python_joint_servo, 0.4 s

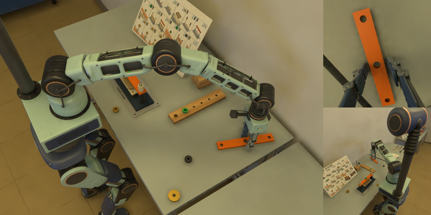R joints 28 72 -18 47 19 64 -22, 581 -388 24, -1 0 -100, 36 93 0, 48. Torso joints 376. Base. Camera -43 -794 1168, 29 51 -81, 86 -51 -1
arm.servo_j([0.488, 1.254, -0.321, 0.823, 0.339, 1.113, -0.380])
arm.gripper.move(0.048)
torso.move(0.376)
base.move(0.000, 0.000, 0.000)

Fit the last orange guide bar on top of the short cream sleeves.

arm.servo_j([0.489, 1.255, -0.321, 0.822, 0.339, 1.114, -0.380])
arm.gripper.move(0.025)
